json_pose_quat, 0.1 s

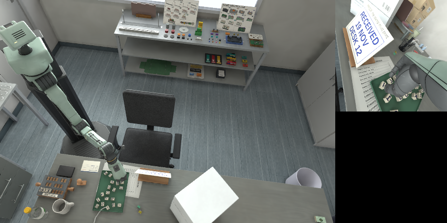R 703 131 70, 0 0 -100, 100 -8 0, 14, tips 19 33 149, 20 79 150, 8 52 90, -13 49 79. Base. Camera 1165 103 1500, -43 35 -84, 57 82 5
{"arm": {"position": [0.703, 0.131, 0.070], "rotation": [0.001, 0.734, 0.679, -0.002], "gripper": 0.014, "thumb": [0.019, 0.033, 0.149], "index": [0.020, 0.079, 0.150], "middle": [0.008, 0.052, 0.090], "ring": [-0.013, 0.049, 0.079]}, "base": [0.000, 0.000, 0.000]}

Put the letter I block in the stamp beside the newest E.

{"arm": {"position": [0.702, 0.131, 0.065], "gripper": 0.013, "thumb": [0.019, 0.032, 0.149], "index": [0.020, 0.080, 0.150]}}
